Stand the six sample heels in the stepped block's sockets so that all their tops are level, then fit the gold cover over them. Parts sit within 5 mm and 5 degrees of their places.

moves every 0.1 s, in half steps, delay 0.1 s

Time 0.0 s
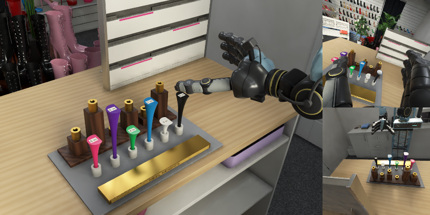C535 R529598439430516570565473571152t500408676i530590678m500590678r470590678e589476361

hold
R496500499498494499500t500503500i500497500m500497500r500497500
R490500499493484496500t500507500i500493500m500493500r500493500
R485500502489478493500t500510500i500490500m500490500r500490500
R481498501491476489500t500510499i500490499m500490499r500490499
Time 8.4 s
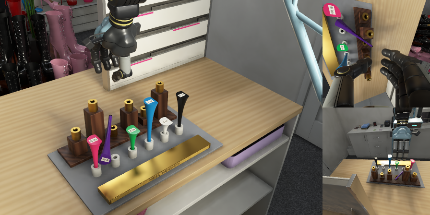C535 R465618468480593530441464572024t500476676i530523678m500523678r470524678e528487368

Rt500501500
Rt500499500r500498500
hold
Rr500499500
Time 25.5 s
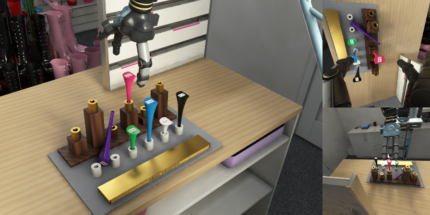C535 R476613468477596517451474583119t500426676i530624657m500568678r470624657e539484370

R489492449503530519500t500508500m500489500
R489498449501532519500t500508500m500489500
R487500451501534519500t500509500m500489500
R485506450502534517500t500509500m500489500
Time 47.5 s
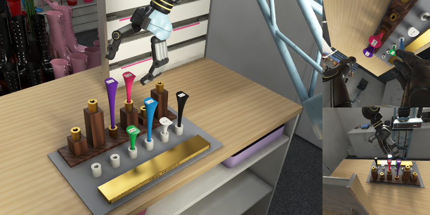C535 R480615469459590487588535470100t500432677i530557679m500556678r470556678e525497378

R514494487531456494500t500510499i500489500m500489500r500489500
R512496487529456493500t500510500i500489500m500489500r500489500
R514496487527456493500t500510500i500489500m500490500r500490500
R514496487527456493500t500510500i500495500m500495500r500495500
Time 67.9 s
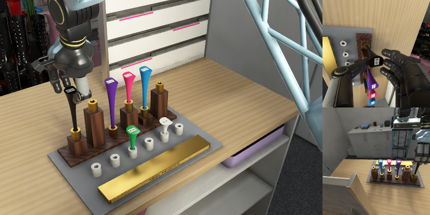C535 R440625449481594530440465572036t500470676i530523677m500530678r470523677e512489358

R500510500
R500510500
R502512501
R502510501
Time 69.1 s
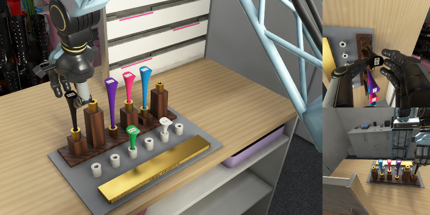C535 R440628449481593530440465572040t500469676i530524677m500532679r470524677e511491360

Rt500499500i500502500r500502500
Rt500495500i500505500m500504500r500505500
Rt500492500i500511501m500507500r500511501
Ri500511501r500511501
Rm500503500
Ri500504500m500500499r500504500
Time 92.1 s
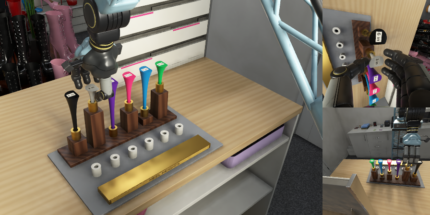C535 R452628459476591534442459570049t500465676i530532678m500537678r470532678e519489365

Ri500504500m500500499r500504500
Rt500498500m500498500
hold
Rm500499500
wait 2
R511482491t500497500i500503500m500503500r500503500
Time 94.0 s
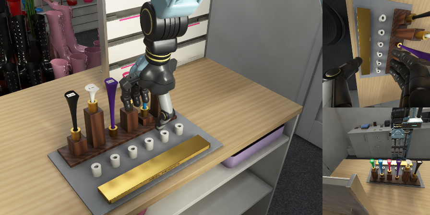C535 R495638437490599514437483576077t500449676i530549678m500549678r470549678e537481363

R534598491484502489500
R522590496486502490500
R515580500488500490500
R506564500490500491500
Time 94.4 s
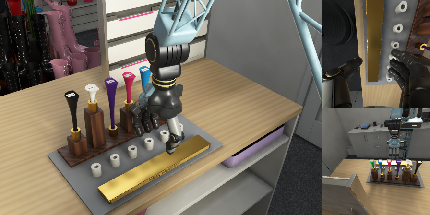C535 R501657435497600503437496578077t500449676i530549678m500549678r470549678e531492376

R504550501493500494500
R502534499
R502522499
R500510500
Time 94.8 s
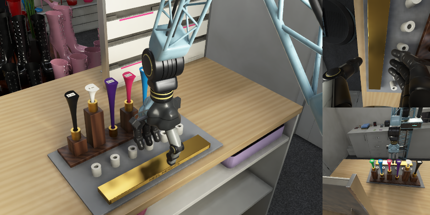C535 R501665435500600500437500578077t500449676i530549678m500549678r470549678e528498381

hold
R500500500
hold
hold
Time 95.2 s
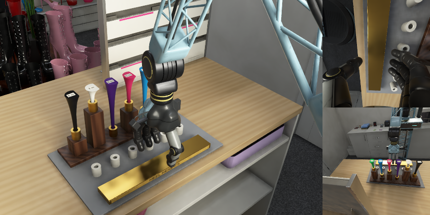C535 R501666435500600500437500578077t500449676i530549678m500549678r470549678e528498381

hold
R500516500
R498534499
R498546499
R498546499
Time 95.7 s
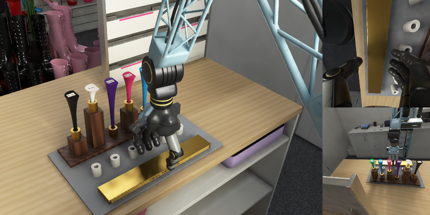C535 R501671435500600500437500578077t500449676i530549678m500549678r470549678e526502384

R500538500
R502528501
R502514501
hold
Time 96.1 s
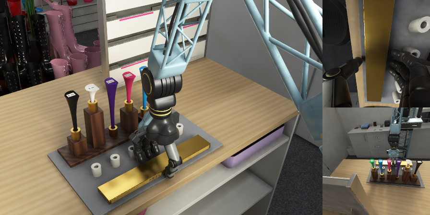C535 R501677435500600500437500578077t500449676i530549678m500549678r470549678e525506387

hold
Rt500502500i500498500m500498500r500498500
Rt500506500i500495500m500495500r500495500
Rt500509500i500491500m500491500r500491500
R501502498t500511500i500489500m500489500r500489500
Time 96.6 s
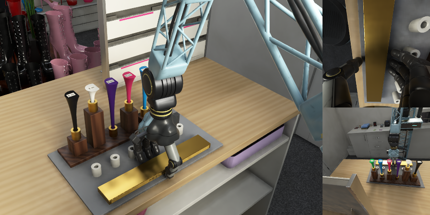C535 R501677436500600501437499578071t500452676i530547678m500547678r470547678e525506387

Rt500512500i500488500m500488500r500488500
Rt500507500i500493500m500494500r500493500
Rt500502500i500501500m500501500r500501500
Rt500508498i500499499m500499499r500499499
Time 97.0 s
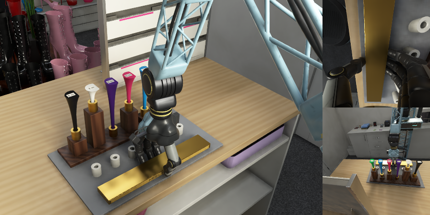C535 R501677435500600501437499578055t500460676i530539678m500539678r470539678e525506387

Rt500513497i500496499m500495499r500495499
hold
Rt500514497i500491499m500491499r500491499
hold
Rt500514497
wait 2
R500486500
R500466500
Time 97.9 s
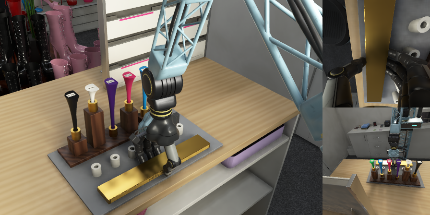C535 R501677435500600501437499578054t500461676i530538678m500538678r470538678e525505387

R499442502
R498426501
R494414507
R493406511
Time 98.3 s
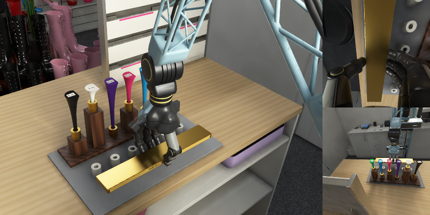C535 R500663436500600501437499578054t500461676i530538678m500538678r470538678e528496380

R490402514
R487402515
R485404517
R483406522
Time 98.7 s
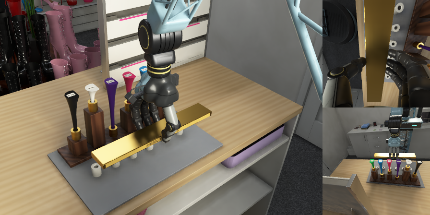C535 R498643439500600501437499578054t500461676i530538678m500538678r470538678e533487370

R480408526498500499500
R475410530
R467418538
R460426547
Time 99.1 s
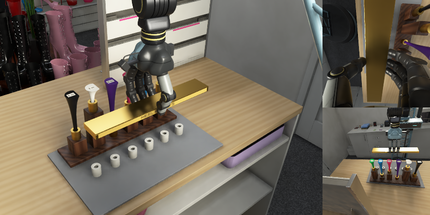C535 R493624445500600500437500578054t500461676i530538678m500538678r470538678e535483365

R452442559
R446458566
R441478571
R439494572
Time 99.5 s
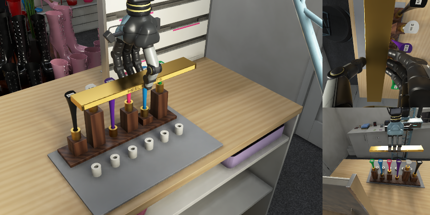C535 R482614458500600500437501578054t500461676i530538678m500538678r470538678e530488371

R443508569
R452516561
R462522548
R472522534
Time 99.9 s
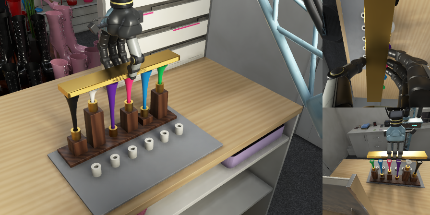C535 R472617471501600499437501578054t500461676i530538678m500538678r470538678e523500380

R482520522
R488514513
hold
hold
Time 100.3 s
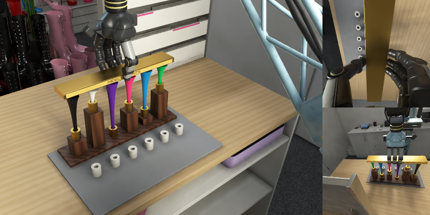C535 R469621474500600500437501578054t500461676i530538678m500538678r470538678e521504384

hold
hold
hold
R500500500
R502502499
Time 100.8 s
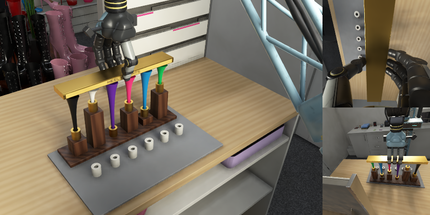C535 R469621474500600500437500578054t500461676i530538678m500538678r470538678e521503383

R505504497
R503506497
R503508497
R501512498
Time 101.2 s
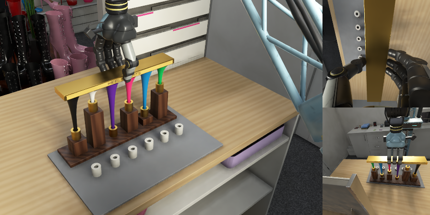C535 R470622474500600500437500578054t500461676i530538678m500538678r470538678e522503383

R500512500
R500510500
R500510500
R501510498
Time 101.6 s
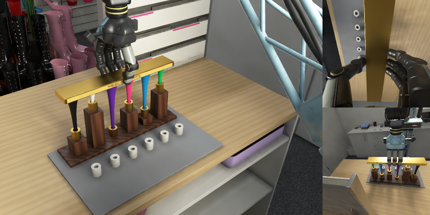C535 R470625474500600500437500578054t500461676i530538678m500538678r470538678e521504384

R500510500
R500508500
R500506500
hold
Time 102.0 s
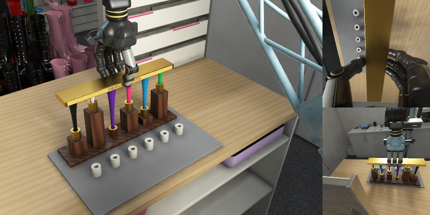C535 R470626474500600500437500578054t500461676i530538678m500538678r470538678e521505385

hold
Rt500511498i500494499m500494499r500494499
Rt500504500i500498500m500498500r500498500
Rt500499500i500501500m500501500r500501500
R502502501
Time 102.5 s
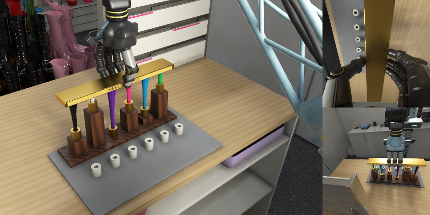C535 R470626474500600500437500578056t500460676i530539678m500539678r470539678e521505384

Ri500501500m500501500r500501500
Rt500499500i500501500m500501500r500501500
Rt500497500i500503500m500503500r500503500
Rt500493500i500506500m500506500r500506500
Rt500493500i500506500m500506500r500506500
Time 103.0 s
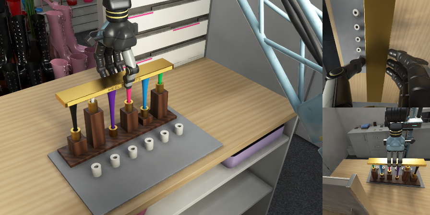C535 R470627474500600500437500578060t500457676i530541678m500541678r470541678e521505385

hold
hold
hold
R501496498t500498500i500502500m500502500r500501500
R501480496t500495500i500505500m500505500r500505500
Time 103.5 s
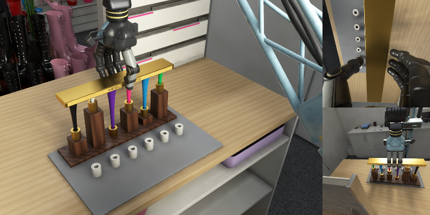C535 R470627474500600500437500578071t500452676i530546678m500546678r470546678e521505385

R502460494t500493500i500507500m500507500r500507500
R506440485502500501500m500505500
R513428475503500503500
R522422456507500504500
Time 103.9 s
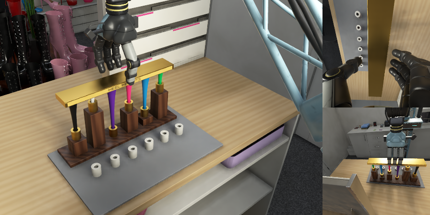C535 R471618472500600501437499578083t500446676i530552678m500552678r470552678e524498379

R530424444511500507500
R535434433514500508500
R537446427516500509500
R537458427516500511500
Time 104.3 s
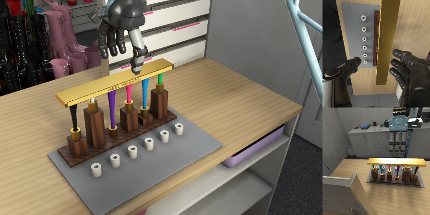C535 R478602458493599512437487577084t500445676i530553678m500552678r470553678e534481362

R536468431516500511500
R532478443514502510500
R525486453514502508500
R516492465514500508500
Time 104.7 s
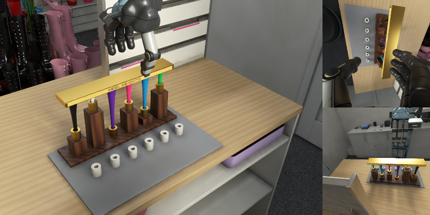C535 R483597447487597522439475575084t500445676i530553678m500552678r470553678e543470345

R511496476514500508500
R508498488509500507500
hold
hold
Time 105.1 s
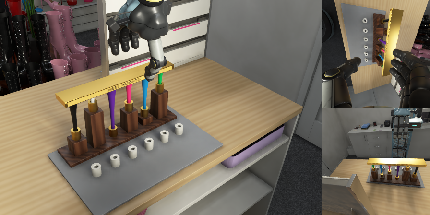C535 R485597443482594530441465573084t500445676i530553678m500552678r470553678e546467340

hold
hold
hold
hold
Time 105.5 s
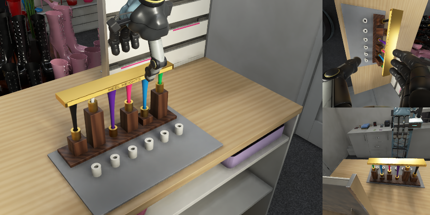C535 R485597443482594529441466573084t500445676i530553678m500552678r470553678e546468340

hold
hold
hold
hold
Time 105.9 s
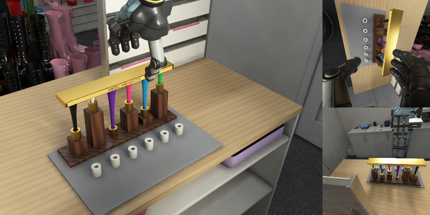C535 R485597443482594529441466573084t500445676i530553678m500552678r470553678e546468340

hold
hold
hold
hold
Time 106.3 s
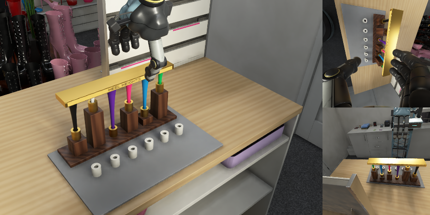C535 R485597443482594529441466573084t500445676i530553678m500552678r470553678e546468340

done
